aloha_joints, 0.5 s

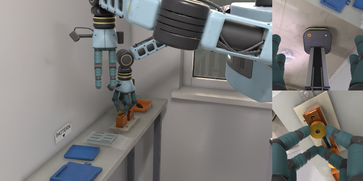R joints 44 80 -67 90 82 -67 58, 410 -483 83, 0 0 -100, 66 -75 0, 17, tips 18 -16 130, 19 17 131, -19 5 126, -19 -5 126. L joints 103 13 -88 78 -78 97 -24, 485 1 360, 0 0 -100, 0 -100 0, 112, tips 19 66 131, 19 -66 131, -19 -66 131, -19 66 131. Torso joints 786. Base. Camera 478 938 618, -8 -95 -30, -100 8 1
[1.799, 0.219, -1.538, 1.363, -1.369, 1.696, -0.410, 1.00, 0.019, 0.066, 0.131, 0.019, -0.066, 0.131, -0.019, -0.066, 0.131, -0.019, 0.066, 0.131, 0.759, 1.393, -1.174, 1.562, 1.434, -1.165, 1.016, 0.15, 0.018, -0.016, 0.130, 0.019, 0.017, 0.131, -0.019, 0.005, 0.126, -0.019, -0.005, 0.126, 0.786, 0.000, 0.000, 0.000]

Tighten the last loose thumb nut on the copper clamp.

[1.800, 0.219, -1.538, 1.364, -1.369, 1.696, -0.409, 1.00, 0.019, 0.066, 0.131, 0.019, -0.066, 0.131, -0.019, -0.066, 0.131, -0.019, 0.066, 0.131, 0.738, 1.406, -1.158, 1.598, 1.428, -1.164, 1.483, 0.02, 0.019, 0.012, 0.115, 0.017, -0.026, 0.100, -0.019, -0.022, 0.106, -0.019, 0.022, 0.106, 0.786, 0.000, 0.000, 0.000]
